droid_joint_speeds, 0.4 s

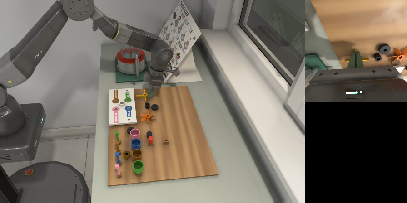R joints -18 61 58 4 72 18, 646 134 24, -21 1 -98, -4 -100 0, 2. Torso joints 458. Base. Camera 541 -761 773, 10 74 -66, 99 -12 0

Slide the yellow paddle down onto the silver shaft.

[-0.01, -0.11, -0.02, 0.00, 0.13, 0.03, 1.00, 0.000, 0.000, 0.000, 0.000]
